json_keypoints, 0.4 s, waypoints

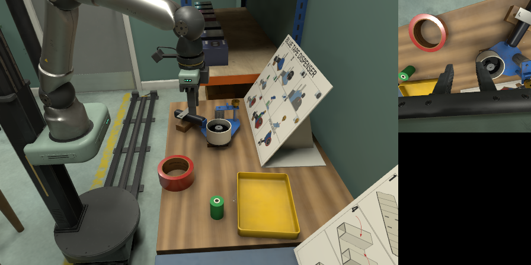R 526 -224 189, 0 0 -100, 16 99 0, 38. Base. Camera 541 -900 589, 0 81 -59, 100 -3 -5
{"arm": {"points": [526.2, -223.9, 308.6, 521.7, -252.6, 188.6, 530.9, -195.2, 188.6]}, "base": [0.0, 0.0, 0.000]}

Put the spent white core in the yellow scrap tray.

{"arm": {"points": [560.5, -195.1, 250.7, 548.2, -212.2, 130.7, 572.4, -177.8, 130.7]}}
